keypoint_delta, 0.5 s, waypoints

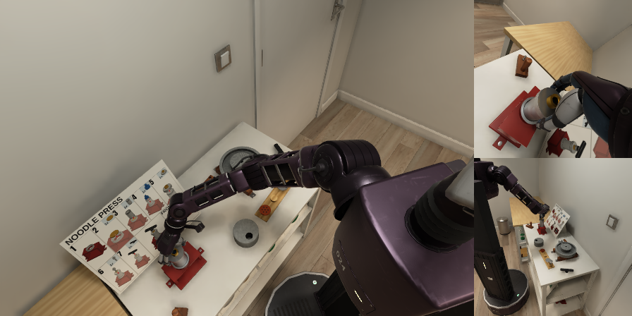R -270 932 304, 1 100 2, -60 2 -80, 63, tips 13 2 104, 20 77 106, 6 77 105, -8 34 55, -18 33 50. Base. Camera 1097, -5 80 59, 100 7 0

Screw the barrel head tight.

R499498500457501502539499490t500505500i500493500m500498500r500500501l500500500 B501500500
